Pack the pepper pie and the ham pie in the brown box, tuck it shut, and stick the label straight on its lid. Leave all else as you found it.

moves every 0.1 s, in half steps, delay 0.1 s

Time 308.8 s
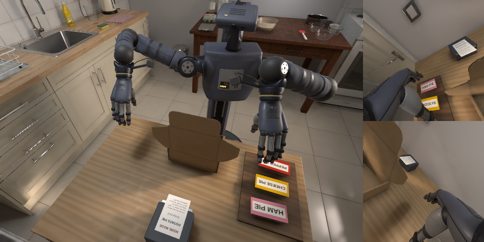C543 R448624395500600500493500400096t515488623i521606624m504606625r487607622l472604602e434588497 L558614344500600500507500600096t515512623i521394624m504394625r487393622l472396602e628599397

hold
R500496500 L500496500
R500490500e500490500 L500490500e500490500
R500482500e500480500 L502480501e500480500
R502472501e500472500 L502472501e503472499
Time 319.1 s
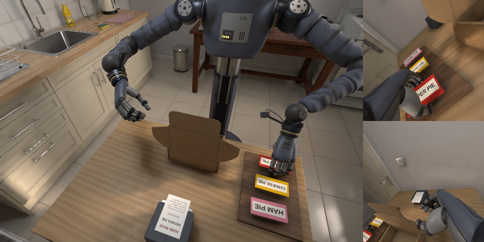C543 R467605375577557473467500406027t515526624i521568625m504568625r488569622l472570609e434594490 L590663358500600500541500591050t515486624i521421626m504422626r488422622l472418609e670587411

Lt500496500i500501500m500501500l500501500
Lt500491499i500503499m500502499r500501500
Lt500487498i500506499m500504499r500502500
Ll500501500
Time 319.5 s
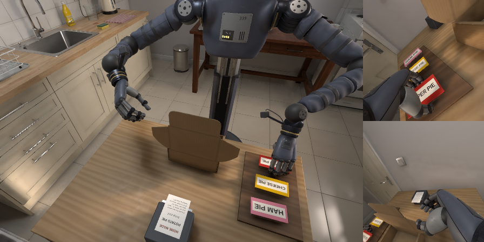C543 R467605375577557473467500406027t515526624i521568625m504568625r488569622l472570609e434594490 L590663358500600500541500591049t516486624i521422625m504422625r488424622l472419609e670587411

L500496500t500488499i500507500m500504500
L500488500t500489499r500503499l500501500
L497476501i500507499m500504499l500501500
L494460501
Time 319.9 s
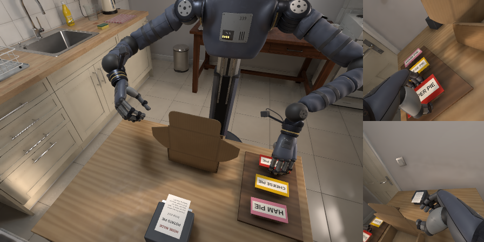C543 R467605375577557473467500406027t515526624i521568625m504568625r488569622l472570609e434594490 L590661358500600500541500591047t516484624i521422626m504423626r487425622l472420609e670586411

L486446503500498500500
L471436507500496500500
L451436513500494500500
L428442517501494498500
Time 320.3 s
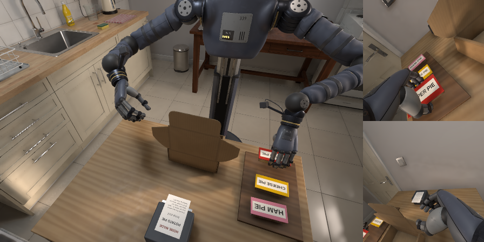C543 R467605375577557473467500406027t515526624i521568625m504568625r488569622l472570609e434594490 L586650359500600500539501592046t516485624i521423625m504423625r487425621l472420609e670583410

L410452524501492498500e435512454
L395462528500492500500e416516449
L385474531500494500500e401520450
L381484534e389524457
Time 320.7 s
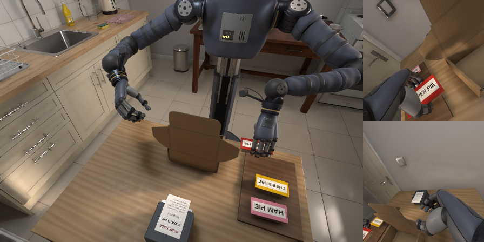C543 R467605375577557473467500406027t515526624i521568625m504568625r488569622l472570609e434594490 L565640364500600500534500594047t516485624i521423625m504423625r487425621l472420609e657586401

L380490535500498500500e385524466
L383496535e383522477
L386500534e385518485
L390504535e391516494
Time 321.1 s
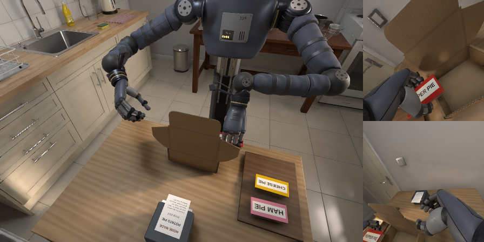C543 R467605375577557473467500406027t515526624i521568625m504568625r488569622l472570609e434594490 L540639371500600500532500595046t516485624i521423625m504423625r487425621l472420609e632591393

L401504532t499489499l500501500e400514503
L417504526e416508506
L439506519e438504506
L459504514
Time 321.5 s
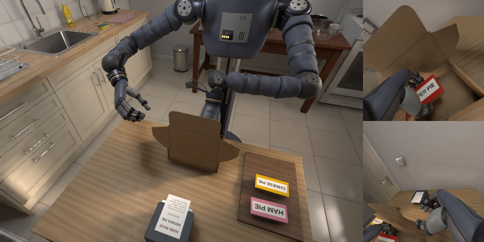C543 R467605375577557473467500406027t515526624i521568625m504568625r488569622l472570609e434594490 L519640377500600500532500595047t516485624i521423625m504424625r487425621l472421609e610594393

L477502509
hold
hold
hold
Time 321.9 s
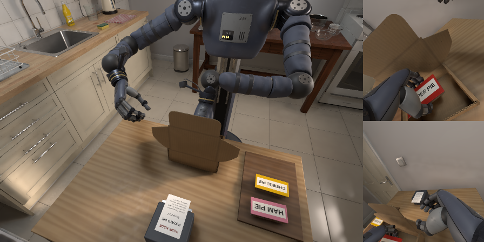C543 R467605375577557473467500406027t515526624i521568625m504568625r488569622l472570609e434594490 L515641379500600500532500595047t516485625i521423625m504424625r487425621l472421609e604594394

hold
L500510500
L500522500
L498540499
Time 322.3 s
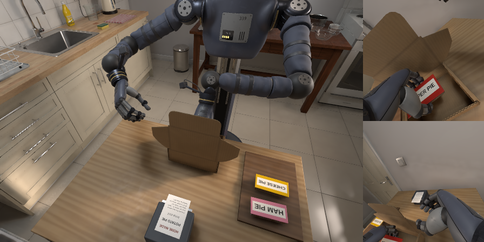C543 R467605375577557473467500406027t515526624i521568625m504568625r488569622l472570609e434594490 L515642379500600500532500595047t516485625i521423625m504424625r487425621l472421609e604594394

L498558499
L499570497e499526516
L501572498e499524516
L501560498e497522515
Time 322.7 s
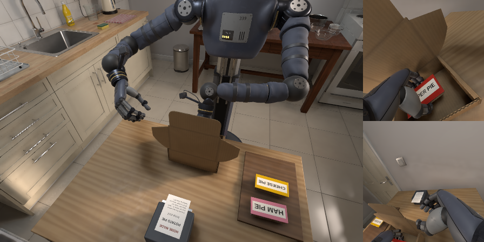C543 R467605375577557473467500406027t515526624i521568625m504568625r488569622l472570609e434594490 L515653378500600500533500595047t516485625i521423625m504424625r487425621l472421609e604599397

L500548500e497518512
L500526500
L502514501t499491499i500504500m500502500r500501500l500501500
Lt500497500i500501500m500501500
